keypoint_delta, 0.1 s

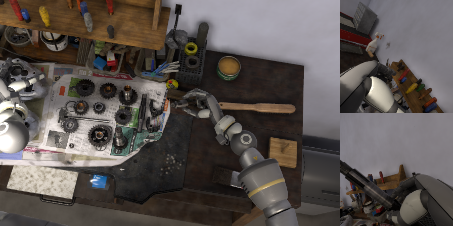R 107 1052 494, -91 35 24, 8 -41 91, 19, tips 11 23 104, 20 53 105, 4 55 105, -8 33 51, -17 32 46. L -308 881 496, 43 28 86, 90 -10 -42, 81, tips 13 10 103, 18 -89 104, 3 -90 105, -11 -90 102, -24 -88 86. Camera 1254, 5 91 40, 100 -6 0

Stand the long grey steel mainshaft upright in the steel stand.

R536509486495473528499490502t505530487i498486495m500486494r500500501l500501500 L500500499499499501499499501
